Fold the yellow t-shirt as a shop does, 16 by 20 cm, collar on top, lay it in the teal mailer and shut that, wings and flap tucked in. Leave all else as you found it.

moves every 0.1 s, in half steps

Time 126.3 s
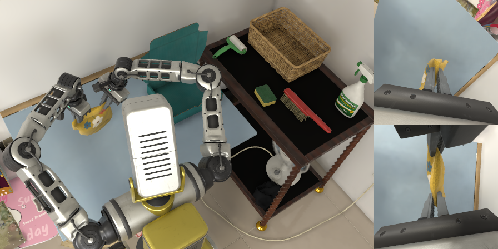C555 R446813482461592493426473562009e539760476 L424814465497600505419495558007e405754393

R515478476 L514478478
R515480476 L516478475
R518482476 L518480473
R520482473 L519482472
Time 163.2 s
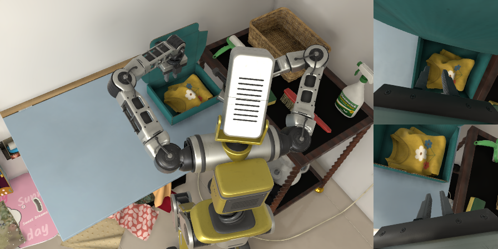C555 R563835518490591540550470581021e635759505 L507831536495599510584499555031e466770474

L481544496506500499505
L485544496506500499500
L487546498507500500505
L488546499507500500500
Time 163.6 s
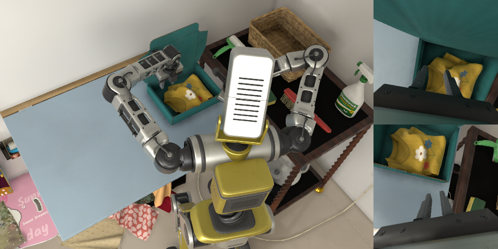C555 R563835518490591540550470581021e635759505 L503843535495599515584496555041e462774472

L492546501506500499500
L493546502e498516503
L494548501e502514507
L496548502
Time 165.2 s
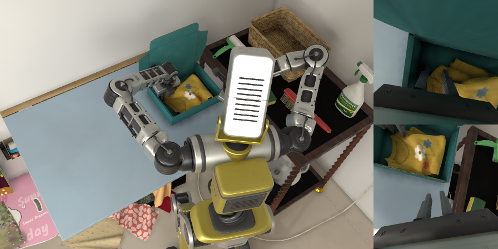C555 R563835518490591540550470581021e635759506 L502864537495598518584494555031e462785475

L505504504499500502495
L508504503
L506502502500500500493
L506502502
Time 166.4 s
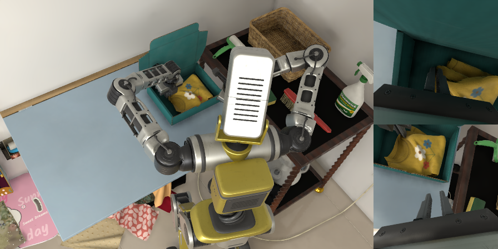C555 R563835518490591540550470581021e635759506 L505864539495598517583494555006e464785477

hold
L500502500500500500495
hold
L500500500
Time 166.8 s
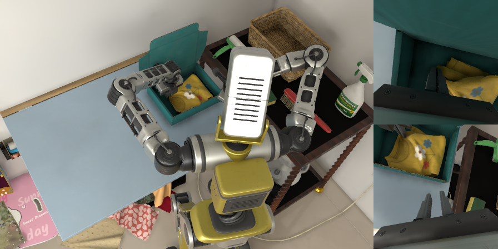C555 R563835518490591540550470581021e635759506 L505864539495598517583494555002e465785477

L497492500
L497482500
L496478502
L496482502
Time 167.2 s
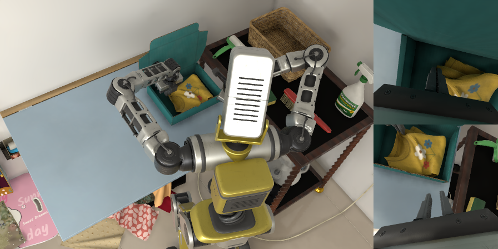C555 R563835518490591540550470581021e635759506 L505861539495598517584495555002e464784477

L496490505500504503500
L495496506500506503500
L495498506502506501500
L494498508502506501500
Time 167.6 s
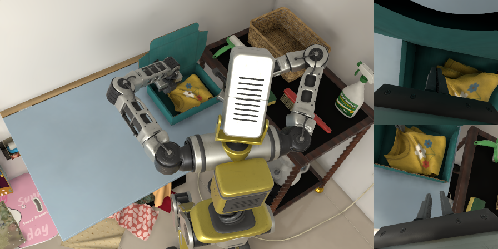C555 R563835518490591540550470581021e635759506 L504860540494598518585495552002e464783477

L493498510500506503500
L493500510500506503500
L492500511502508501500
L490500513500508500500
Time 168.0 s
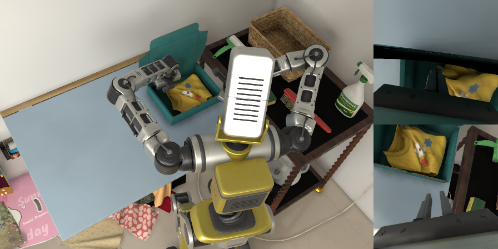C555 R563835518490591540550470581021e635759506 L502859542494598519588497547002e464783477

hold
hold
L500500500502500501500
hold
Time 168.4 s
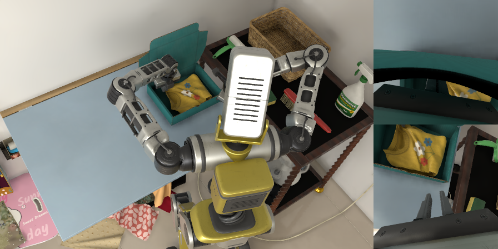C555 R563835518490591540550470581021e635759506 L501860543494598519589497546002e464784477

hold
L500506500
L503512500
L504514498
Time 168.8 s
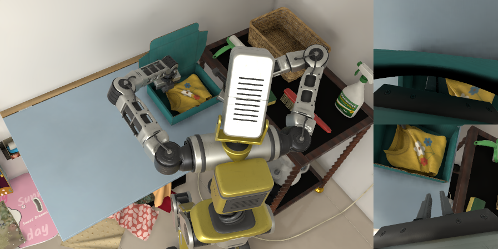C555 R563835518490591540550470581021e635759506 L502861543494598519589497546002e465784477

L502512497500500500510
L498508496
L492502497500500500508
L491500496
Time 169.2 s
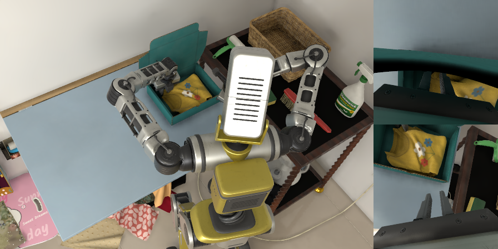C555 R563835518490591540550470581021e635759506 L501863542494598519589497546020e464785477

L491500496500500500509
L491500496
L491500496500500500509
L491500496
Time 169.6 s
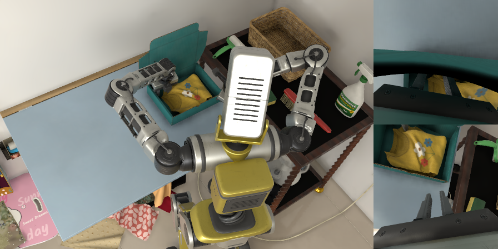C555 R563835518490591540550470581021e635759506 L499863541494598519589497546038e462785476

L492498497
L495488496
L498478499
L500474500
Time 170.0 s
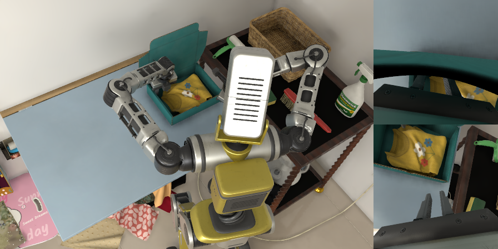C555 R563835518490591540550470581021e635759506 L498859541494598519589497546038e461784475

L502476501500500500492
L502476504502498504500
L506476509505496506492
L512478514505494506500e518478509
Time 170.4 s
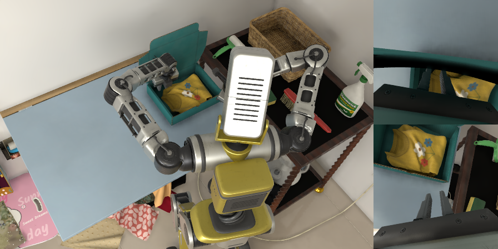C555 R563835518490591540550470581021e635759506 L499854542491597521588498547022e462781475

L516478519505494506492
L520482523508496506500
L524488525508496506495
L530496533506494505500
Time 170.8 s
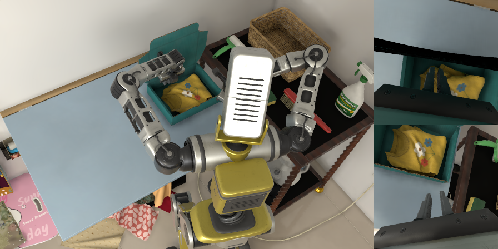C555 R563835518490591540550470581021e635759505 L504850548485595526586500551008e468778478

L538500539506494505500
L546506542508496506500
L548508543508496506492
L541510538508496506500
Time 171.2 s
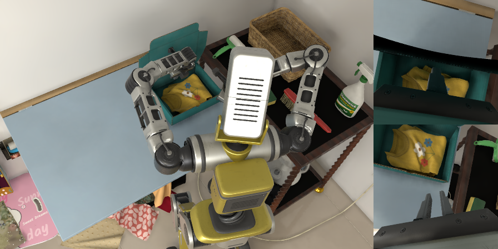C555 R563835518490591540550470581021e635759505 L514852557480593530584501554000e480780485

L532512531508496503500
L518520519
L508526509502500501500
L505534504502500501500
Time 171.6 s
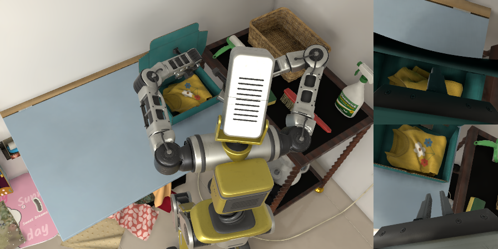C555 R563835518490591540550470581021e635759505 L517857560478592532583500555000e487784488

L503540502
L500534503
L500524500
L498512496
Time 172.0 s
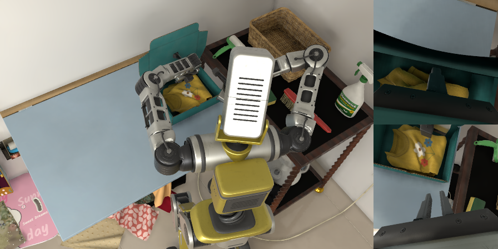C555 R563835518490591540550470581021e635759505 L518863561478592533583500555000e488788489

L490504493
L482500487
L479500482
L479500482
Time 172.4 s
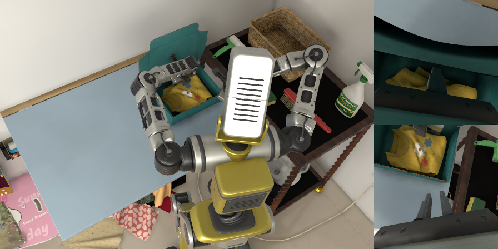C555 R563835518490591540550470581021e635759505 L514864557478592533583500555000e484787488

L479500482
L482500481
L483500482
L485500484
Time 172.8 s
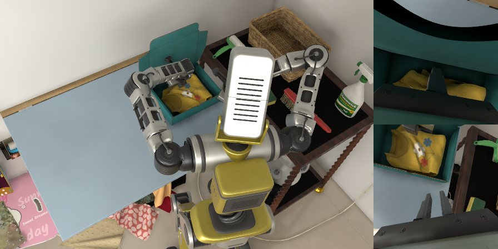C555 R563835518490591540550470581021e635759505 L510864553478592533583500555000e479785485

L486500482
L489500484
L490500487
L492500491
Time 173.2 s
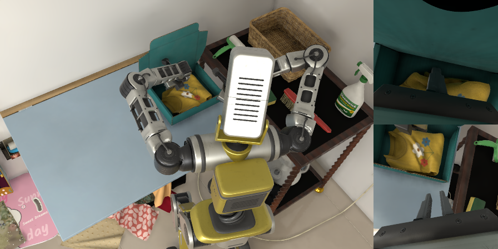C555 R563835518490591540550470581021e635759505 L507864550478592533583500555000e475784484

L494500495
L496498499
L496494505
L494488508
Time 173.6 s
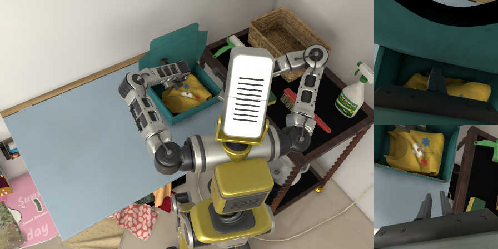C555 R563835518490591540550470581021e635759505 L506863551478592533583500555000e474784483

L494484508
L495478504
L496470499
L493460492
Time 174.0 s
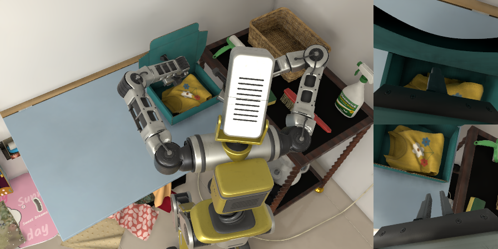C555 R563835518490591540550470581021e635759505 L505857551478592533583500555000e473781482

L491452488
L491444486e484462481
L490444483
L493464490
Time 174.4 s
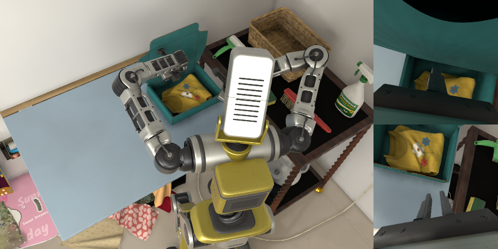C555 R563835518490591540550470581021e635760505 L503845548478592533583500555000e470774478

L498488496
hold
hold
R500500503496486495500 L488488489504488495510
R501502508493474492503 L480478477506476489508
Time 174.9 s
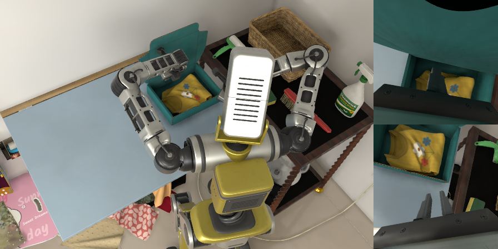C555 R563836519490592538546470584021e635760505 L502844547478592533581498558007e468773477

R502504511492470491500 L476472475507472488500
R502504511492470491500 L478472476507472488500
R499504512492470491500 L478472476507470488504
R499506512492470491500 L478470476507470488506
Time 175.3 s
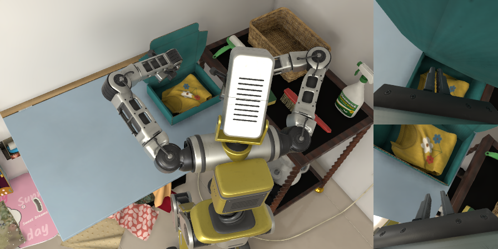C555 R563836521488595530523474594024e638762506 L497837541480592533566487574006e461770470

R499506512492470491500 L480470480507472488500
R500508510490470490503 L482470481506472489503
R500508510490470490500e494506505 L482472481506472489500
R499508512492470491505 L484470485508472489500
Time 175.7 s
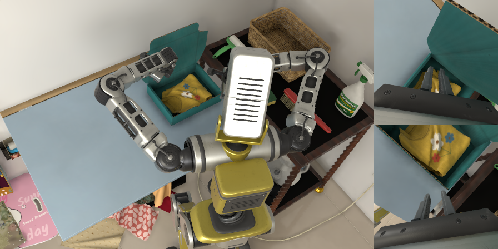C555 R563838524490597520499480598027e638765507 L493831537481592534547478586015e456767464

R499510512492470491500 L484468485507470488500
R499510512492470491500 L485468486505468486504
R499510512492470491500 L487468488505468486500
R499512512492470491500 L487466488505468486500e491486478
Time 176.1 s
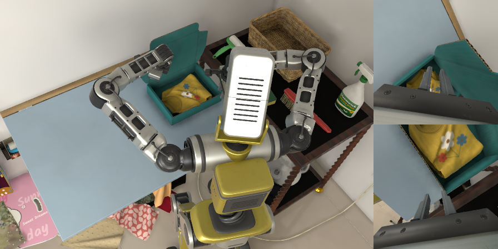C555 R563840526493599511476487596029e636768509 L489824533482592534522470593019e453766460

R496518515492470491500 L487466488506468485500e491484478
R496526515492468491500 L487466488506468485505
R496534512490466490500 L488466489505468486500
R498538509490468493500 L488466489505468486500
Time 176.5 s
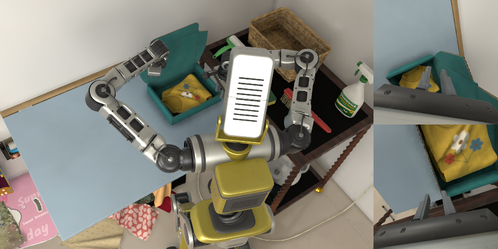C555 R562845529497600504455495589029e631772512 L487817531484592535499465594024e451763455

R498540506495480496500 L489466492505468486500
R500540503 L489464492507470488504
R500544500 L492462491507470488500
R500546500 L493462492506468485500
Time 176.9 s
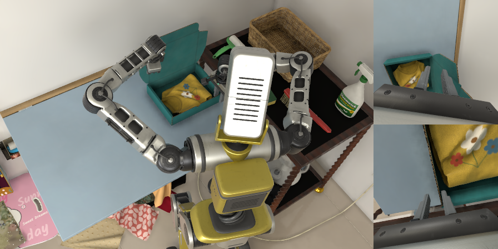C555 R562855530500600500444500583029e628778514 L484808529485592535469462587028e450761451

R500550500 L494464495506468485500
R498548499 L494466495505470486500
R486530489e479510504 L497478498503482492500
R472510481e470498503 L500492500501494498503
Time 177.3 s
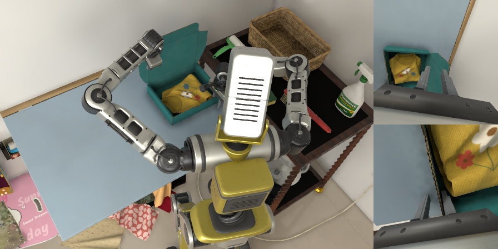C555 R561864529500600500444500583029e626782515 L483801528487592536449462578028e449760449

R464500478
R467500478
R467500478 L500500500
R467500478
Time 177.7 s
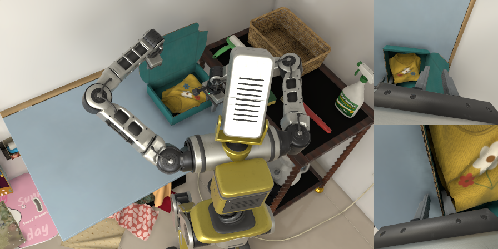C555 R553865524500600500445499583029e619782515 L483801528487592536449462577031e450760449

R467500478
R467500478
R467500478
R467500480
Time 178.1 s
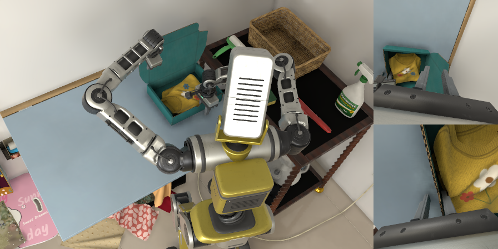C555 R545865519500600500445500583029e612782515 L483801528486592536449462577031e450760449

R466500482
R466500482
R468500483
R468500483
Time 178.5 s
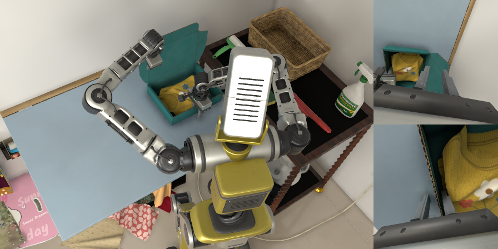C555 R538865515500600500445499583029e605783515 L483801528486592536449462577031e450760449

R469500484
R471500486
R472500487
R472500487
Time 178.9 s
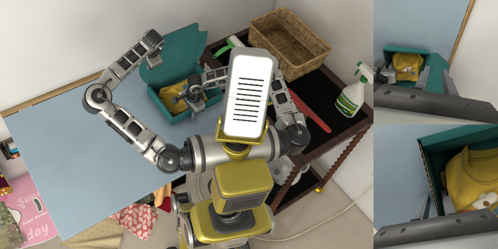C555 R531865512500600500445500583029e599784513 L483801528486592536449462577031e450760449

R477500488
R480500487
R482500491
R486500492
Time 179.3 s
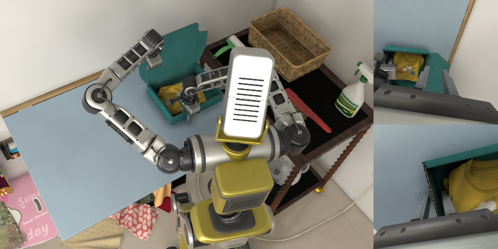C555 R527864510500600500445500583029e594785512 L483801528486592536449462577031e450760449

R494498491
R502494491
R505490494
R506486495
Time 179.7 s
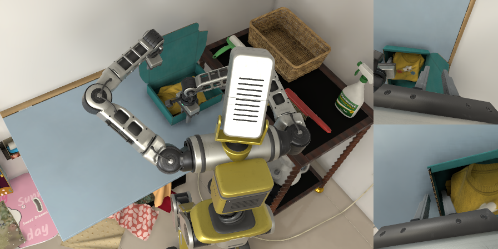C555 R526863508500600500445499583029e594784512 L483801528486592536449462577031e450760449

R507478498e506480499
R507468500498500499500
R509456504
R512446507
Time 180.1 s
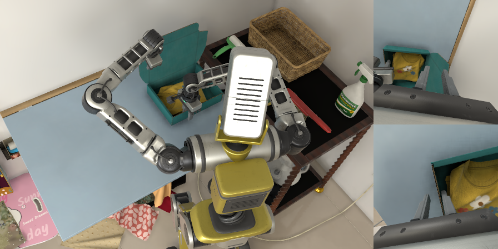C555 R528856508500600500445500583029e597779512 L483801528486592536449462577031e450760449

R516434509
R517432510
R512456507
hold
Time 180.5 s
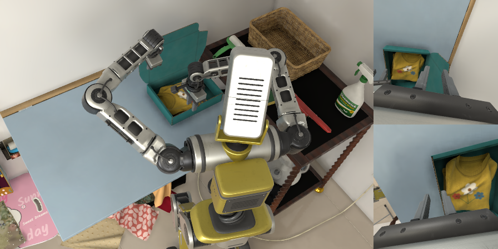C555 R531843509500600500445500583029e602773512 L483801528486592536449462577031e450760449

R500500500
hold
R497502498
R484508491
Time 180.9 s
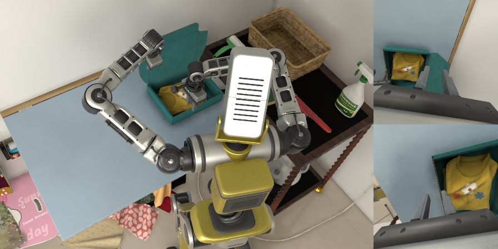C555 R531844509500600500445500583029e601773512 L483801528486592536449462577031e449760449

R469516484
R469522484
R478528489
R488536496
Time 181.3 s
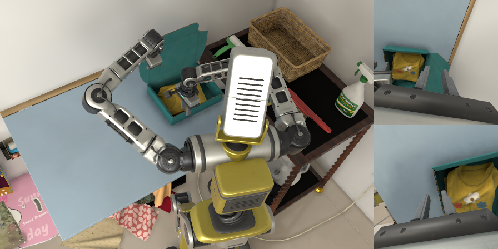C555 R525849506500600500445500583029e595776511 L483801528486592536449462577031e450760449

R494546498
R497556500
R498558499
R498548499
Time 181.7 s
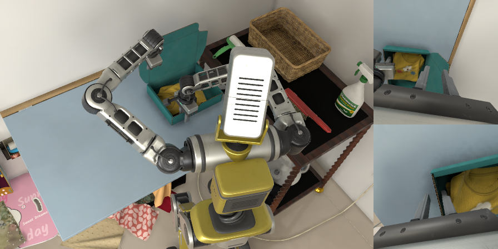C555 R524860506500600500445500583029e592782511 L483801528486592536449462577031e450760449

R499534502502500501508
R499518502
R498504503500500500506
R496500505
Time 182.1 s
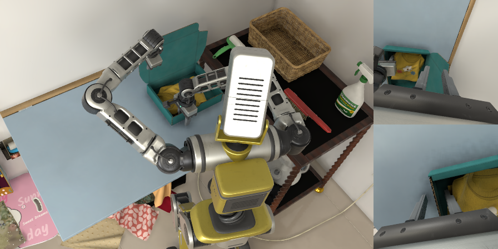C555 R524864507500600500445500583043e592785511 L483801528486592536449462577031e450760449

R496500505500500500506
R495500506
R494500508500500500507
R494500508
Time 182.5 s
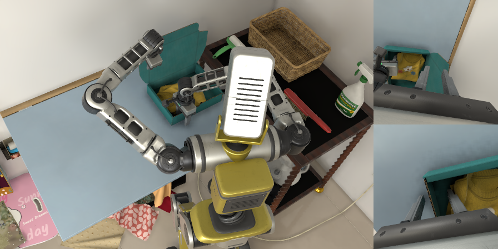C555 R523865508500600500445500583056e591785511 L483801528486592536449462577031e450760449

R495500506500500500506
R495500506
R497500508500500500506
R498500506
